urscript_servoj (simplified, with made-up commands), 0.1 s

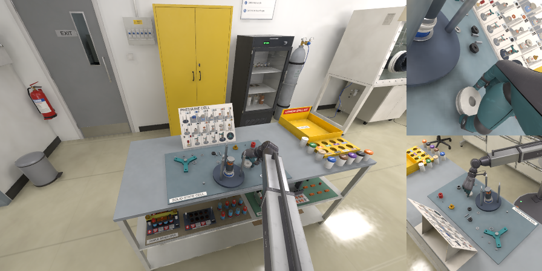R joints 12 87 191 31 -62 -70, 797 -69 27, 12 -10 -99, 69 72 1, 26, tips 14 13 122, 15 75 123, 7 33 70, -8 29 64, -17 31 57. Torso joints 609. Base. Camera 43 175 757, 82 4 -57, 5 -100 0
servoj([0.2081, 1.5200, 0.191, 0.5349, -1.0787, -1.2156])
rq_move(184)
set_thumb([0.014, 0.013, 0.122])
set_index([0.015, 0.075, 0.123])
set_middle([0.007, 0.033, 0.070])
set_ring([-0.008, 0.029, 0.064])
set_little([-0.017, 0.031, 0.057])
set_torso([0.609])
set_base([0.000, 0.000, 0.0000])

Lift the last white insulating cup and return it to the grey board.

servoj([0.2098, 1.5156, 0.191, 0.5369, -1.0757, -1.2199])
rq_move(226)
set_thumb([0.015, 0.025, 0.120])
set_index([0.017, 0.060, 0.121])
set_middle([0.007, 0.033, 0.069])
set_little([-0.016, 0.031, 0.057])
